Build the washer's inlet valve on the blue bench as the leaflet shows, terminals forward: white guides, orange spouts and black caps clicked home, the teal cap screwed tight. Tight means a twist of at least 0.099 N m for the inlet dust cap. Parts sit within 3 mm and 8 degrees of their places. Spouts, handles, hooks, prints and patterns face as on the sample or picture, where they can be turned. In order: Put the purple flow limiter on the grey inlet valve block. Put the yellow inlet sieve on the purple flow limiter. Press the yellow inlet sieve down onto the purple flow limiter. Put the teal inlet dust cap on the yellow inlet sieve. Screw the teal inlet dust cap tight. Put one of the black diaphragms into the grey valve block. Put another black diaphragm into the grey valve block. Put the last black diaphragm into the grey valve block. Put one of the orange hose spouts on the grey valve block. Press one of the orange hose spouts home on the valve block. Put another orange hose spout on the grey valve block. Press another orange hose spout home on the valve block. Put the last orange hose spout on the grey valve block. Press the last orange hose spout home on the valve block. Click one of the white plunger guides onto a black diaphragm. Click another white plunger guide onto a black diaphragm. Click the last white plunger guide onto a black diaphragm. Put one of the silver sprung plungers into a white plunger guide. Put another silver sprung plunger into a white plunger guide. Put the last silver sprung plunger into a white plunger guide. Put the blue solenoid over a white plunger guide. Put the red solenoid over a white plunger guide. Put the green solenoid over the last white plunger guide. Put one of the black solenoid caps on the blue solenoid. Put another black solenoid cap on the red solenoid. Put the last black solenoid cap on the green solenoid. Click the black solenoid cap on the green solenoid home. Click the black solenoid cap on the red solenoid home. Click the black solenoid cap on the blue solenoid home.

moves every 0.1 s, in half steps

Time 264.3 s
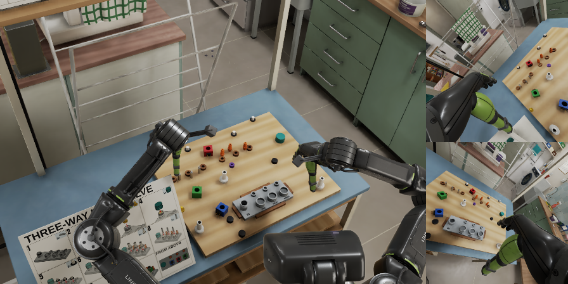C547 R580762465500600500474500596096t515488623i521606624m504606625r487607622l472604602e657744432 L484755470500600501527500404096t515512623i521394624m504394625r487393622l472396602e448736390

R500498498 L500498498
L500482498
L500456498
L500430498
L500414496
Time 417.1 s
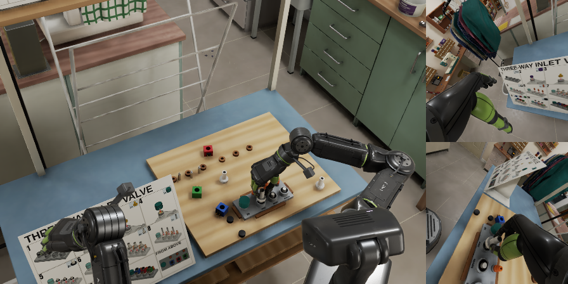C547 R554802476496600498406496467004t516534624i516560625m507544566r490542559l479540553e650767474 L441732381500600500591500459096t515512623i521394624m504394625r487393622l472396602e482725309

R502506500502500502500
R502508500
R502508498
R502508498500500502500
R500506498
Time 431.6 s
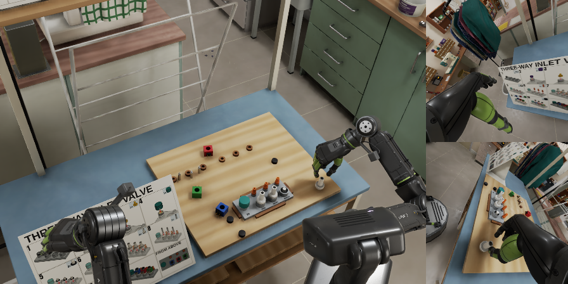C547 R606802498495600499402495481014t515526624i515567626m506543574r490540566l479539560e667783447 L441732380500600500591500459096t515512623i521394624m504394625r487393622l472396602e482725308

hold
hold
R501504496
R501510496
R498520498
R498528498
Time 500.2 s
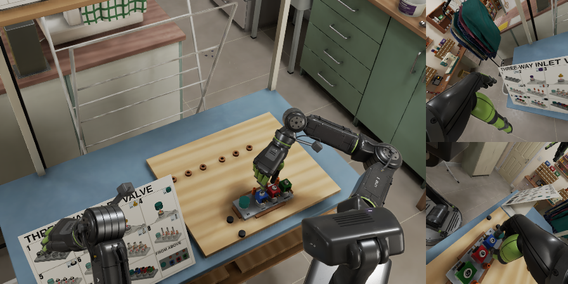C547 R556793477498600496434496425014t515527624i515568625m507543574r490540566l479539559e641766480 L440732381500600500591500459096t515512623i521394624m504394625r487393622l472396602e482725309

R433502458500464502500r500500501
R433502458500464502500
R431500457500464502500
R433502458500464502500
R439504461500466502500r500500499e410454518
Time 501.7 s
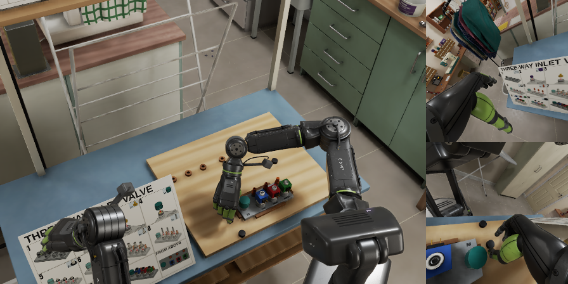C547 R529812461499600496478496402018t515523625i515570625m507543574r490540566l479539559e604751492 L440732381500600500591500459096t515512623i521394624m504394625r487393622l472396602e482725308

hold
hold
R500502498
R500508498
R500514498e496494499
R501516496t500506500i500495500e492500500
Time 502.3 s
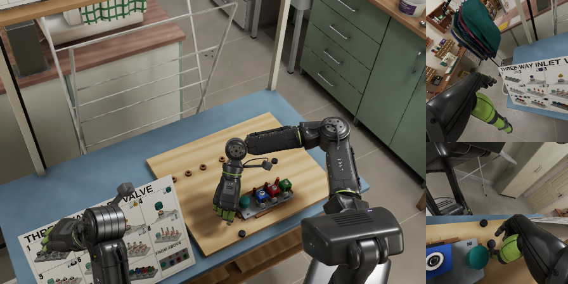C547 R529813461499600496478496402018t515523625i515570625m507543574r490540566l479539559e603751492 L440732381500600500591500459096t515512623i521394624m504394625r487393622l472396602e482725309

R501514496e494504501
R503510496t500506500i500495500e494504501
Rt500505500i500494500e498500500
R500498498t500505500i500495500
Rt500501499i500498499
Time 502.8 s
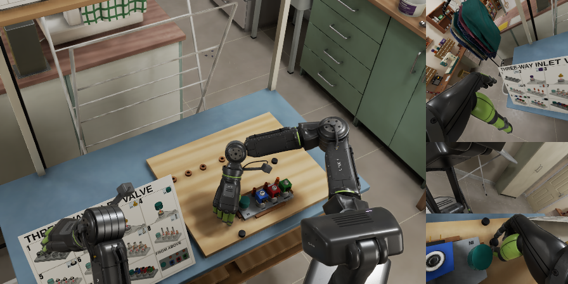C547 R529816461499600496478496402009t515530625i515564626m507543574r490540566l479539559e603751492 L440732381500600500591500459096t515512623i521394624m504394625r487393622l472396602e482725309

Rt500506498i501495498r500500499
Rt500509497i501491497m500500497r500500497l500500497
Rl501500497
Rt501509498m500500497r500500497
Rm500500497r500500497l501501497
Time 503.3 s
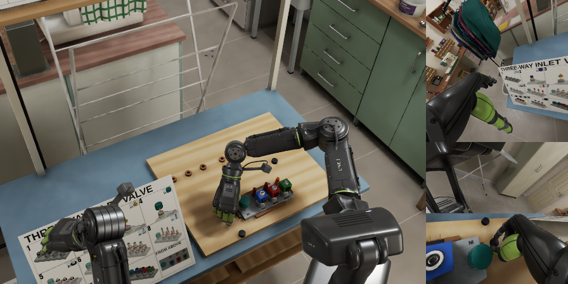C547 R529816461499600496478496402008t515531624i515563625m507543571r490540563l479539557e603751492 L440732381500600500591500459096t515512623i521394624m504394625r487393622l472396602e482725309

Rm500500497
Rm500500497r500500497l500500498
Rm500500497r500500497l500500498
R502490498
R503478496m500500497r500501498l500501498
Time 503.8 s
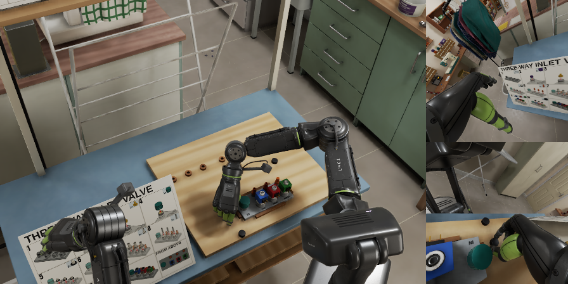C547 R529816461499600496478496402008t515531624i515563625m507544566r490540559l479540553e603751492 L440732381500600500591500459096t515512623i521394624m504394625r487393622l472396602e482725309

R501462496
R500448498
R506440501500508500500m500501498r499501499l500501499
R515438507500518500500
R528448514500532500500
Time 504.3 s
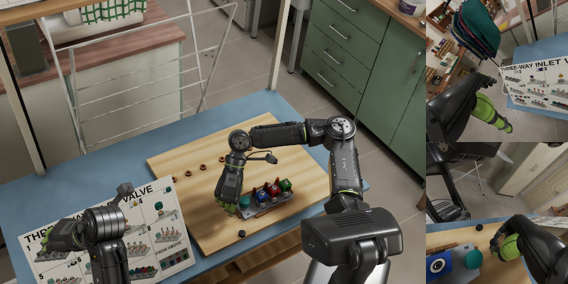C547 R530803462499600496472496404008t515531624i515563625m507544563r490541557l478541551e608750491 L440732380500600500591500459096t515512623i521394624m504394625r487393622l472396602e482725309

R539458520500544498500r500501499
R548468526500554498500
R553474529500560498500
R555476530500564498500
R555478530500564498500
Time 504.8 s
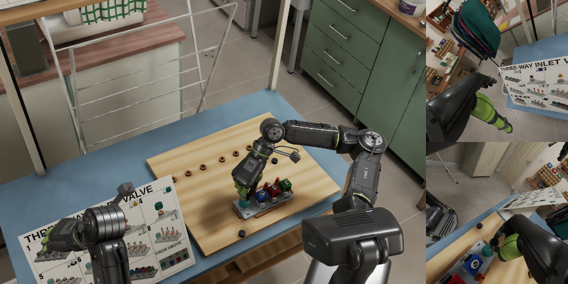C547 R543794469498600496429496429008t515531624i515563625m507545563r490542556l478541551e632760486 L441732381500600500591500459096t515512623i521394624m504394625r487393622l472396602e482725309

R550484527500560498500e569554461
R544490523500554498500e557550463
R533502517500540500500e541540468
R522510511500526500500
R511514504500512498500
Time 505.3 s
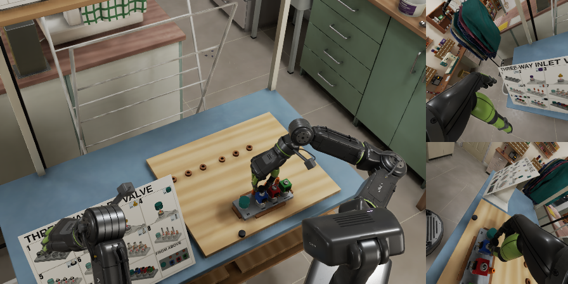C547 R553794475497600497406496465008t515531624i515563625m507545563r490542556l478541551e646771476 L441732381500600500591500459096t515512623i521394624m504394625r487393622l472396602e482725309

R504512499
R501506496
hold
hold
hold
R502500498502500502500
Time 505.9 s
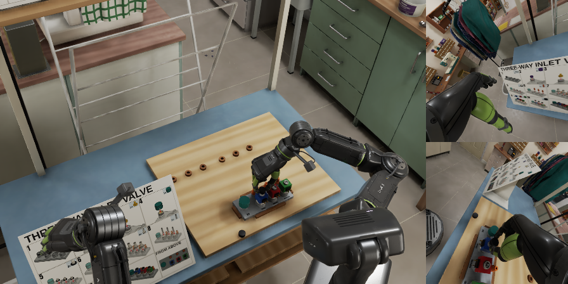C547 R554796476498600497406497466008t515531624i515563625m507545563r490542556l478541551e646772476 L441732381500600500591500459096t515512623i521394624m504394625r487393622l472396602e482725309

R503502496
R503506496502500500500
R503508496504500501500
R503508496
R503506496
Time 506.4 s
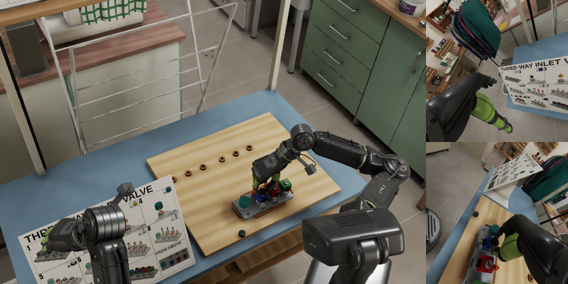C547 R554798476496600499406496466008t515531624i515563625m507545563r490542556l478541551e648773475 L441732381500600500591500459096t515512623i521394624m504394625r487393622l472396602e482725309

hold
hold
hold
R500498498t501504499i501496499
R500500498t499500500i500499500
